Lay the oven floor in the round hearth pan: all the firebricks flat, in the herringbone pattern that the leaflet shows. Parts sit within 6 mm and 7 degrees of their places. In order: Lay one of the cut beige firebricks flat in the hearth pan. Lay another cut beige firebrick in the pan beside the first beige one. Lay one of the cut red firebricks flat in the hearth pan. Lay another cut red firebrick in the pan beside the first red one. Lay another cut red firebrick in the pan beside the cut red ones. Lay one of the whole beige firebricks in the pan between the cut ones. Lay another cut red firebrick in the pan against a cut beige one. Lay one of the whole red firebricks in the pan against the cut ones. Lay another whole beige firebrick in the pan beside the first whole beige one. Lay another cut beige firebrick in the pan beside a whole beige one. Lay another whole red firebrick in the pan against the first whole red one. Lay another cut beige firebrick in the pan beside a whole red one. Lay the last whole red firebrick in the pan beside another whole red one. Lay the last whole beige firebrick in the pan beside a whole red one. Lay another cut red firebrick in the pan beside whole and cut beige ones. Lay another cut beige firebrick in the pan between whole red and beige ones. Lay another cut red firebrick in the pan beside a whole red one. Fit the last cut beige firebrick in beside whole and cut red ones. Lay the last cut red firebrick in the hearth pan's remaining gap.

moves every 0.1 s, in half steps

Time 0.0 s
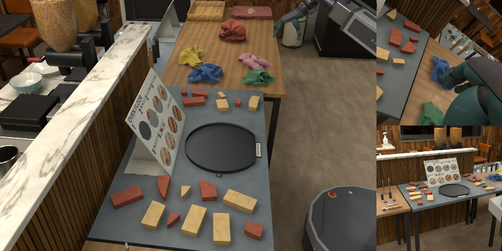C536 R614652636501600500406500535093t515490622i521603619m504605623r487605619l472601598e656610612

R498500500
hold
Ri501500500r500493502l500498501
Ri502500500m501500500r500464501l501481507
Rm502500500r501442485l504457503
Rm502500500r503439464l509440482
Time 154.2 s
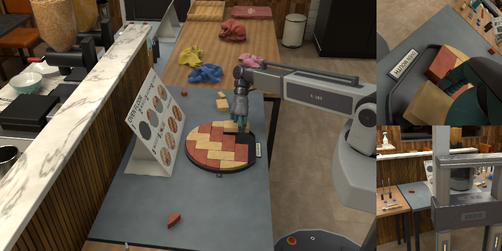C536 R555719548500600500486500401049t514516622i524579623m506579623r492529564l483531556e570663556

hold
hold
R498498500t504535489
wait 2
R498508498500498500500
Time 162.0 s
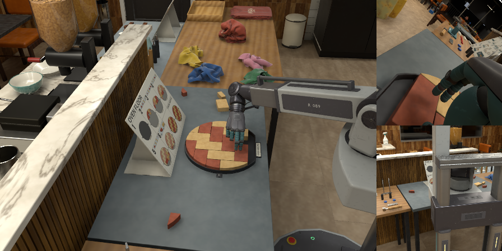C536 R549722518497597474488474404041t515519623i524575623m506575623r491531578l481532570e566674541

R489470485518506497500t499497500
R470472458524520495500t500500499
R451482434524534495500t500502499
R436492413522546493500
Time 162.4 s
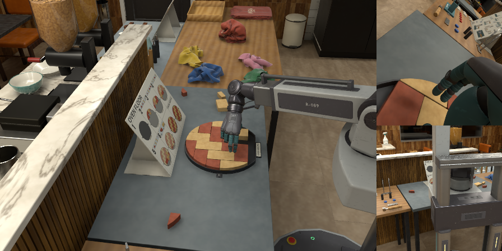C536 R541717508498600492470492405041t515519622i524575623m506575623r491531578l481532570e565664527

R427496402520552493500
R421498402512554495500
R417500404504554500500
R408500405500554502500
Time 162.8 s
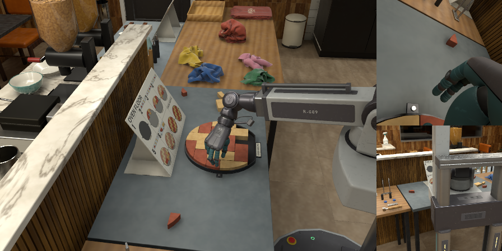C536 R527717490501600501440501420041t515519622i524575623m506575623r491531578l481532570e561660503

R404500405498554502500
R408500405498554504500
R417500402498554504500
R429500398498554504500
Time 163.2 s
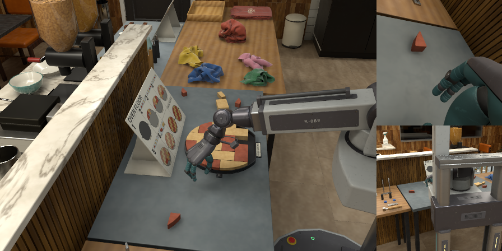C536 R506717467501600500411501454041t515519622i524575623m506575623r491531578l481532570e552660481

R441500399500554502500
R447500399500554502500
R445502399500554502500
R441506403500550502500
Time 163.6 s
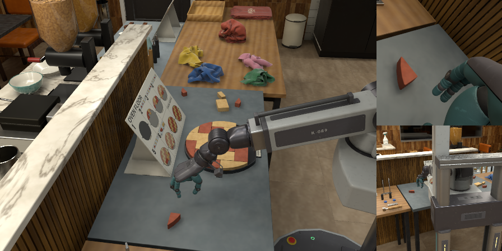C536 R494717445501600501400501492041t515519622i524575623m506575623r491531578l481532570e546660456

R438510411500548504500
R447514429498538504500
R462516452498528502500
R481512475
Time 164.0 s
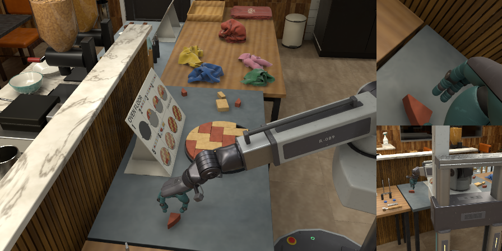C536 R484720431500600500401500517041t515519622i524575623m506575623r491531578l481532570e537663437

R494506492500504500500
hold
hold
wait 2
R500500504
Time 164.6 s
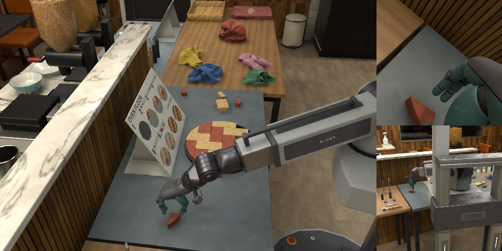C536 R484720431500600500402500518041t515519622i524575623m506575623r491531578l481532570e536664435

hold
hold
R498500504
hold
hold
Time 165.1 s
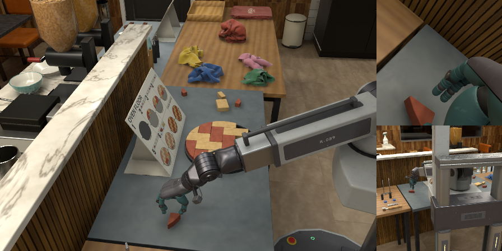C536 R484720431500600500402500518041t515519622i524575623m506575623r491531578l481532570e536664435

R502514500
R504530500500498500500
R502538500
R500534502t500502500i500499500m500498500
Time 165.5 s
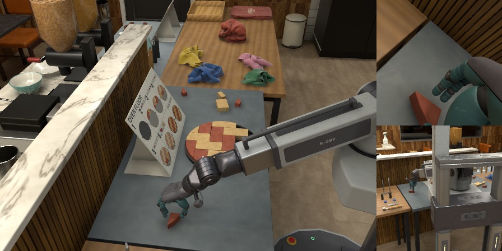C536 R485726431500600500401500517041t515519622i524575623m506575623r491531578l481532570e536668435

R500522502t500505500i500496500m500494500
R500512502t500508500i500492500m500491500
Rt500510500i500490500m500489500
Rt500511500i500490500m500494500
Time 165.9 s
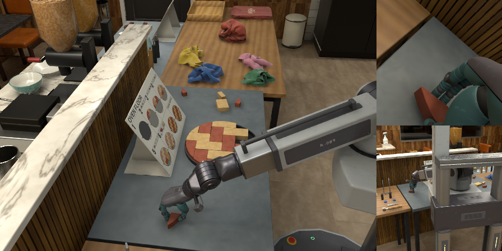C536 R485729431500600500401500517029t515525622i524569623m506568623r491531578l481532570e536671435

Rt500500499i501500500m500498499
Rt501509496i499497499m500494497r500499498l501500499
Rt502518493i498492498m500489495r501499496l502499496
Rt503525491i498489497m499487495
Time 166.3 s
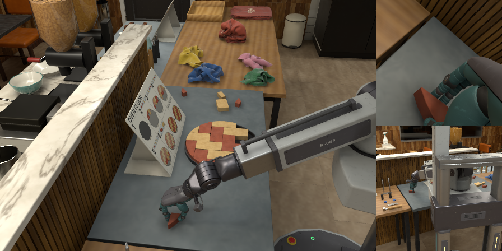C536 R485729431500600500401500517025t515527621i523566623m507566623r491531577l482532569e536671435

R498494502r500499496l502500496
R498482502i499489497m499486495r500499496l502500496
R500466502500498500500t502522492r500499496l501499496
R508448506500488500500r500499496l501499496
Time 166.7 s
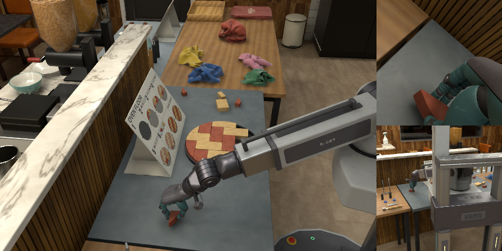C536 R485725431500600500401500516021t516529621i523564622m506566623r492530573l484531563e536668435

R516438509500476500500r500499496l500499496
R527458513500454500500i499491498r500499496
R537484518500434500500r500499496l500500498
R541498522498426500500t501523492r500499496l500501498
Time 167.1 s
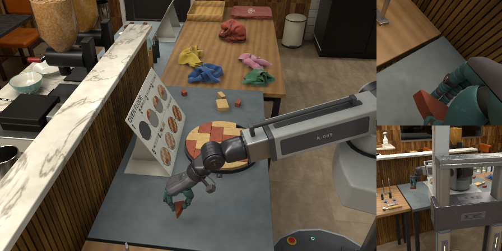C536 R490717433500600501401500484021t516528621i523564623m506566623r492528568l483530559e541661444

R543500522498426500500
R543500520498426500500
R543500520498424500500t501522492r500501497l501500499
R543502520498424500500
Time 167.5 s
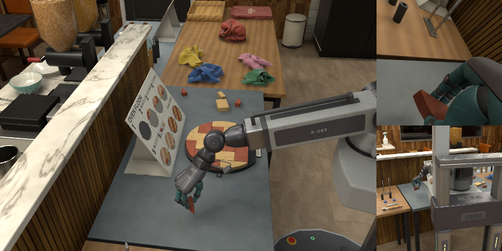C536 R500717437499600501424500435021t515529622i523564623m506566623r492528566l483531557e543660458

R543504520500424498500
R541508518500428498500
R539510518498432498500
R531512516498444498500
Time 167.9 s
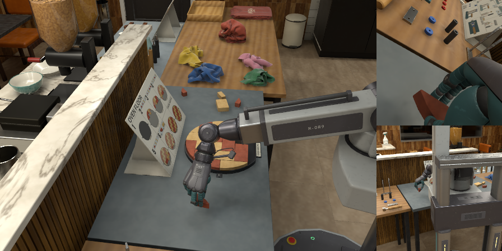C536 R509718440498600500468499405021t515529622i523564623m506566623r492528565l484531556e539662466

R523510513500460496500
R512506509500478496500
R504502504
hold
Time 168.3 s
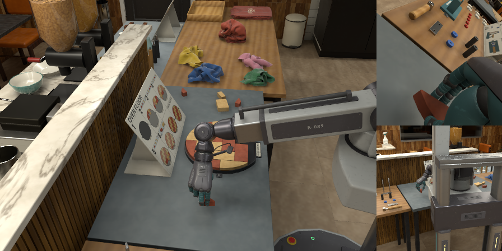C536 R512719442500600500486500401021t515529622i523564623m506566623r492528565l484531556e536663468

hold
hold
B500496500
B500488500
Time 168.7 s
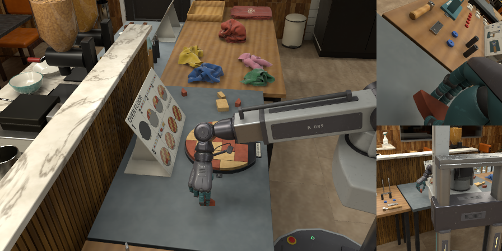C536 R512719443500600500486500401021t515529622i523564623m506566623r492528565l484531556e536663469

B500479500
B500470500
B500462500
B500455500
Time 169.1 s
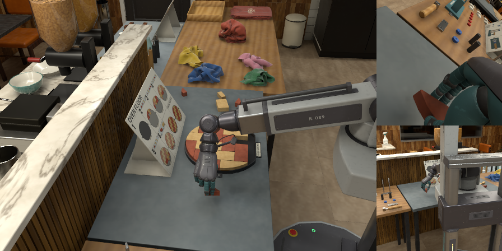C536 R517719454500600500486500401021t515529622i523564623m506566623r492528565l484531556e541663480

B500449500
B500443500
Rm499485494r499500498 B500437501
B501433501
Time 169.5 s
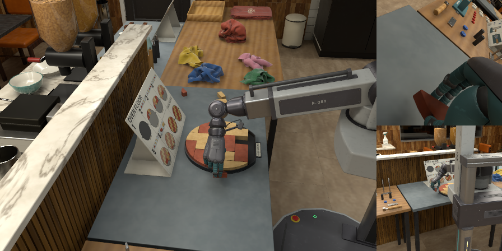C536 R526719479500600500486500401021t515529622i523564623m506566623r492528564l484531556e549663502

B501431500
B500429500
B500429500
B500429500
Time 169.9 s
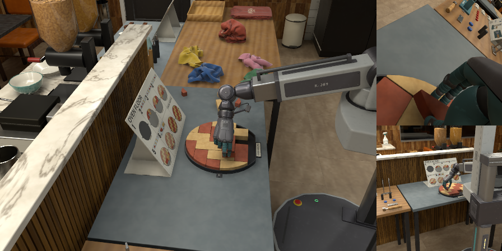C536 R537719508500600500486500401021t515529622i523564623m506566623r492528564l483531556e560663530

B500431501
B500434501
B500438500
B500443500
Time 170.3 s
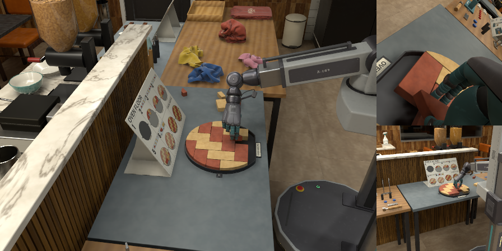C536 R546719531500600500486500401021t515529622i523564623m506566623r492528564l483531556e570663557

B500449500
B500455500
B500463500
B500471500
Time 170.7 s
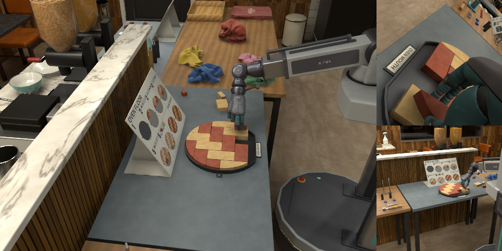C536 R554719551500600499486499401021t515529622i523564623m506566623r492528564l483531556e577663575

B500480500
Rt500521492l500500501 B500489500
hold
hold
